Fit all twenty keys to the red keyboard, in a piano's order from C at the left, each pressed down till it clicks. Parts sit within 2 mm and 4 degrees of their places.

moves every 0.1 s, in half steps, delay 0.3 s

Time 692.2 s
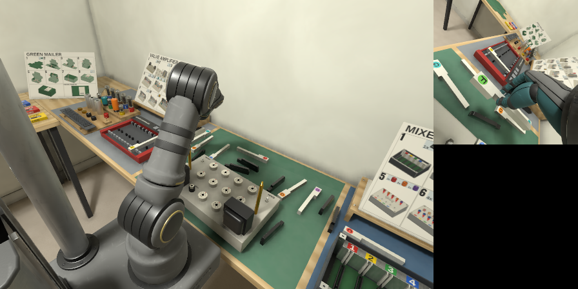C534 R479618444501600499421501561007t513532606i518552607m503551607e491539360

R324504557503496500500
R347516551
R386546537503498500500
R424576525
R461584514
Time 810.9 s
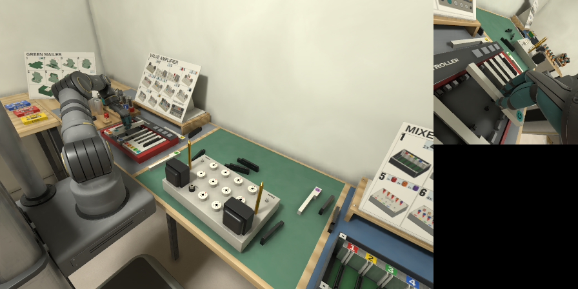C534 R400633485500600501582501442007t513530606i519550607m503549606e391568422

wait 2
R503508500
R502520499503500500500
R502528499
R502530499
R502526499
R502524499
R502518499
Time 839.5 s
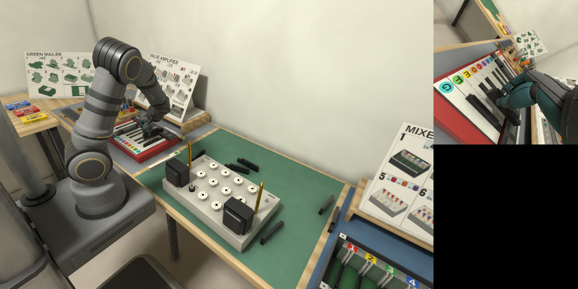C534 R428631468498599515422489562006t513531606i518549605m503549607e446535390

hold
hold
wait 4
R500508500504500499500
R500516500506502498500e508506504
R500524500508502497500e513508508
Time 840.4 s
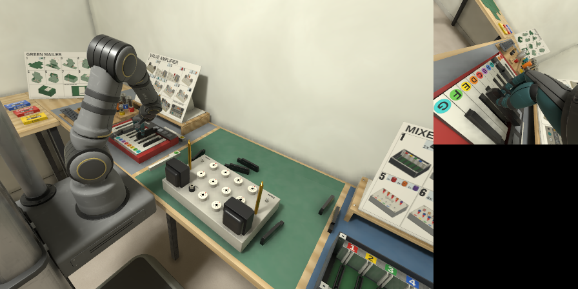C534 R423631468499599514423490563006t513531606i518549605m503549607e443533390

R502528499
R502528499
R502528499
R502524499
R500520500
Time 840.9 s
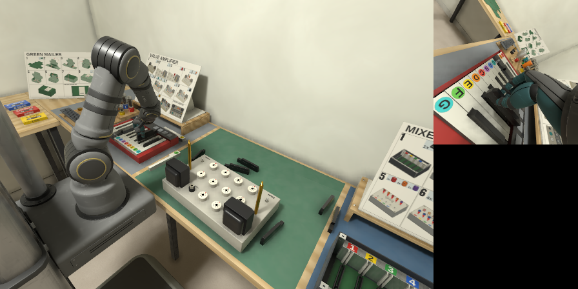C534 R423635468501598517423489563006t513531606i518549605m503549607e444534391

R500514500
R500510500
hold
hold
hold
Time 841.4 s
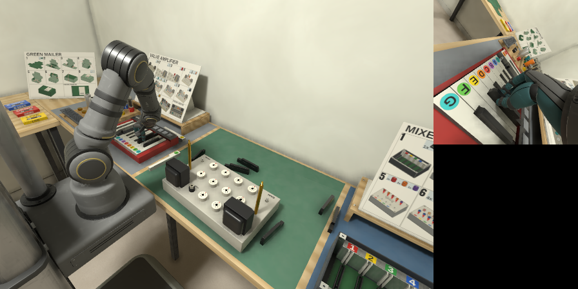C534 R423639468501598518423489563006t513531606i518549605m503549607e448537393

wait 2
Rt499504499i499494498m500496499
Rt501500500i500499500m500499500
Rt500499500i500501500m500501500
Ri500502500m500502500
Rt500499500i500503500m500503500
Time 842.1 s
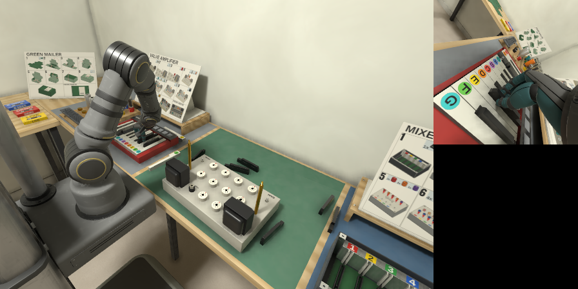C534 R423639468501598518423489563007t512529606i518549605m503549607e449537393

Ri500503500m500503500
Rt500493499i500507500m500506499
Rt500494498i500505500m501504498
Rt500497499i500502500m501502499
Ri500498500m501499499
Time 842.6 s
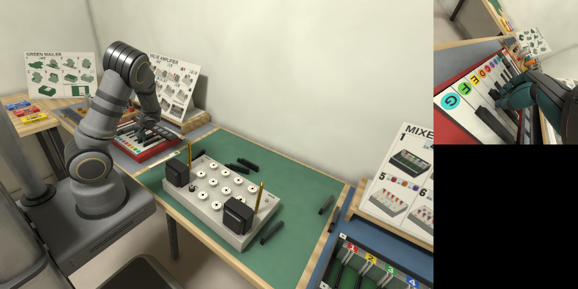C534 R423639468501598518423489563012t513528606i518552605m503552607e449537393

Rt500501500
hold
R503490500497500500500
R504474502493500497500
R514466510482500496500
R531470519467500492500
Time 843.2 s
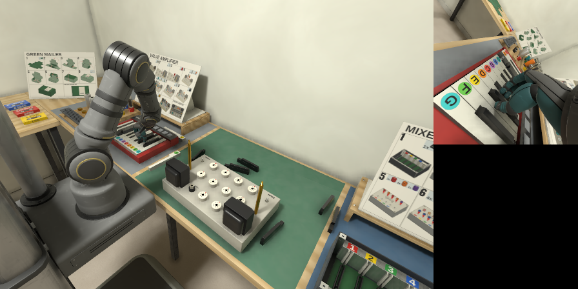C534 R423639468501598518423489563018t513524605i518554605m504555605e449537393

R542484524460500489500
R544500523462500488500
R535510514473502490500
R522516506
R510516503
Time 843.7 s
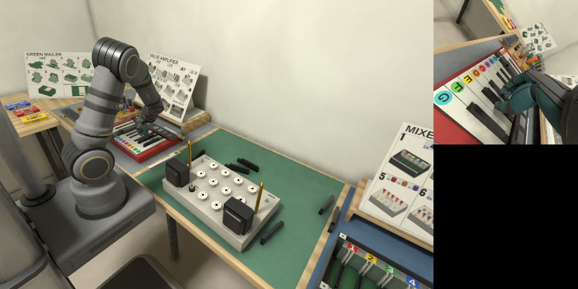C534 R426635470503600505423499563018t513524605i518554605m504555605e442536396

R503516500
R502514499
Ri499501501
Ri499502501
hold
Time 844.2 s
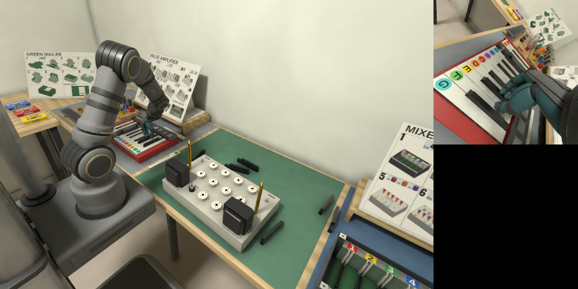C534 R430637471508599493423510563017t513524605i518554605m504554605e441538401

Ri500503501m499501501
hold
Ri500504501m499502501
R503506500t500499500i500505501m500503501
R500498500
R501486502500500500500m500503501
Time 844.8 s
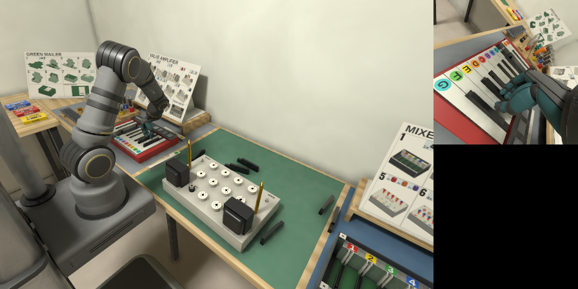C534 R430637471507600494423510563017t513524605i517553605m503554605e442538401

R503474500500502500500i500505502m500503501
R522468499501508502500i500503501m500501500
R549474497501516502500i500499500m500499500
R594484497501530502500i500497499
R637494495502542503500
R675498490504556502500
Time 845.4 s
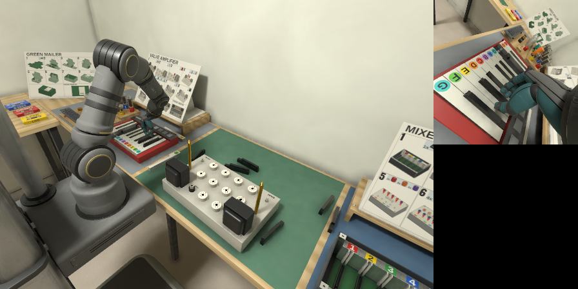C534 R430635472507600493424510564022t513523605i517558606m503557606e441537399

R696500482505564504500
R704500469504568502500
R705498456504570502500
R701500440506570501500
R694498424506570501500
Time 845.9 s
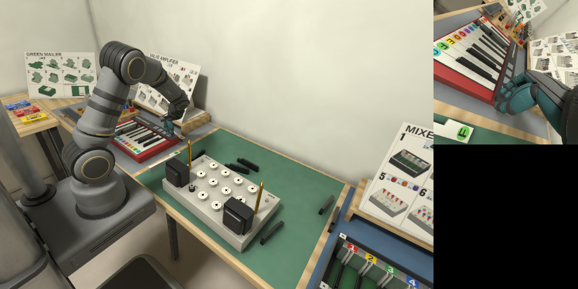C534 R459633470503600494448507585020t513523605i517556606m503556606e446537396

R688500409506570498500
R681500395504570499500
R674500385506570498500
R662500379504568499500
R642500386503560498500
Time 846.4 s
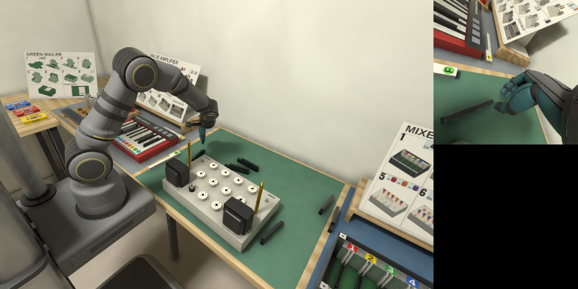C534 R496633458500600497491503600020t513523605i517556606m503556606e455539391

R612502405503548498500e520510480
R575510434503532498500
R544524461502518499500
R522528482
hold
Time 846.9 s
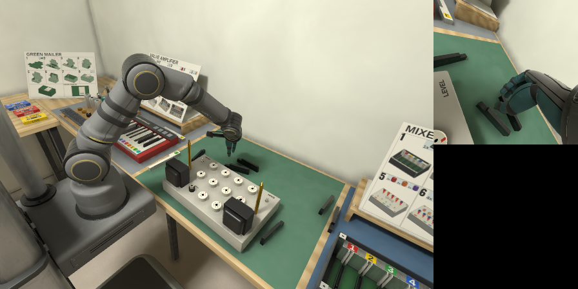C534 R524633437499600500531501595020t513523605i517556606m503556606e461541384

hold
R500502500
hold
R500500500
hold
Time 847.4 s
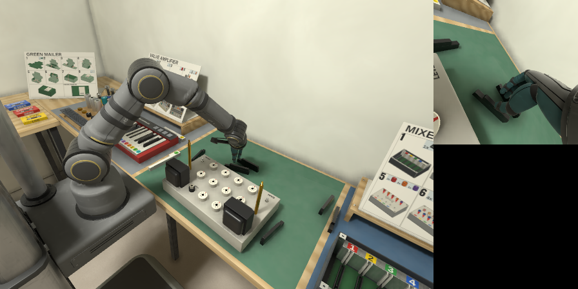C534 R528637434500600500536500593020t513523605i517556606m503556606e463544383

hold
hold
hold
hold
R498500501
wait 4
R502518499500502500500
R502534499
R502546499
R501546502500502500500
R501538502
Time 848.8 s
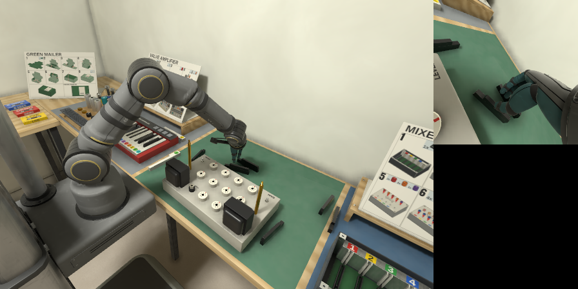C534 R528637434500600500536500593020t513523605i517556606m503556606e464544383

R500528500
R500516500
hold
hold
hold
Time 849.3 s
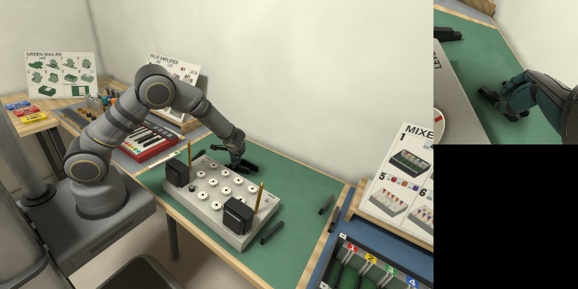C534 R528645434500600500537500593020t513523605i517556606m503556606e467547383

hold
Rt502514498i501492499m500492499
Ri500490498
Rt501512499i500490498m500493500
Rt501511498i499490497m500495500
Rt501516496i499489497m501492499
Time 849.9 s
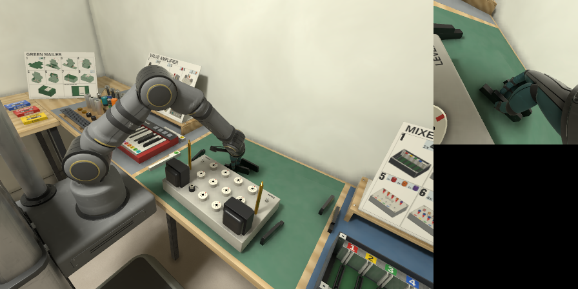C534 R528646434500600500537500593015t513526604i518554605m503554606e468548383

Rt501521493m501490497
Rt501523491m501489495
Rt501524490
Rt500524489m500489494
hold
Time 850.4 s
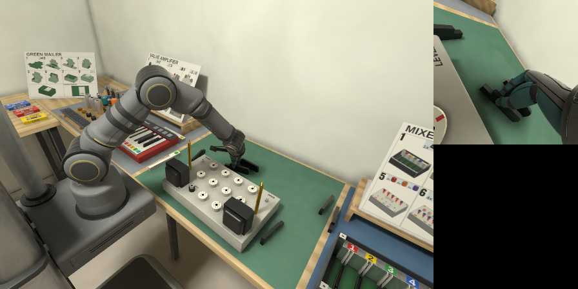C534 R528646434500600500537500593005t514531606i518549606m504549607e468547383

hold
R500490500
R498470501
R489426505498506501500
R473382514497512502500
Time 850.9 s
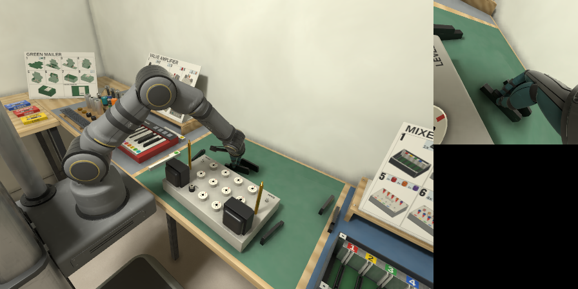C534 R528646434500600500537500593005t513532605i518549606m503549607e468547383

R441352530492528503500
R408348546489544505500
R380382559489558508500
R365420565489566508500
R360458569490568510500
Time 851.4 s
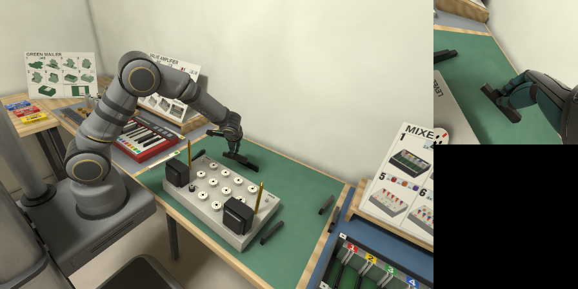C534 R523629436499600498544502590004t513532605i518550606m503549607e458540384

R356478571493570510500
R355490572494572509500
R344496578496578508500
R333498583498584504500
R324498587500588500500
